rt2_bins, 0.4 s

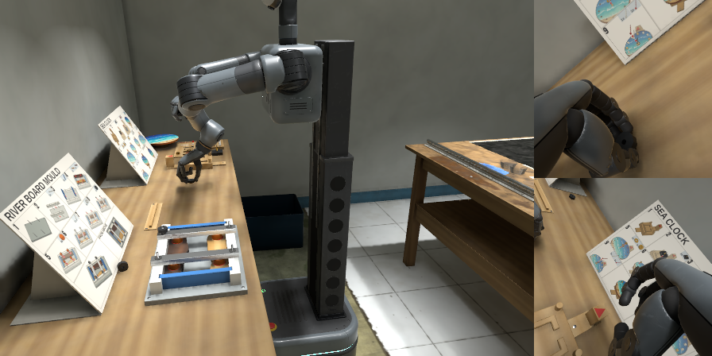R 459 -421 214, 0 1 -100, 83 55 1, 11, tips 17 27 108, 26 65 109, 6 44 75, -13 40 66. L 429 -124 36, 0 -1 -100, -100 0 0, 20, tips 17 -27 123, 25 -62 125, 6 -64 124, -13 -40 63. Base. Camera 318 1348 590, -13 -92 -36, -99 14 -2

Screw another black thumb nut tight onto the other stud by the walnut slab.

0 128 128 128 128 128 128 225 128 128 128 128 128 128 128 128 128 128 128 128 131 159 196 129 129 153 242 128 125 128 128 128 128 128 129 128 128 128 126 128 128 128
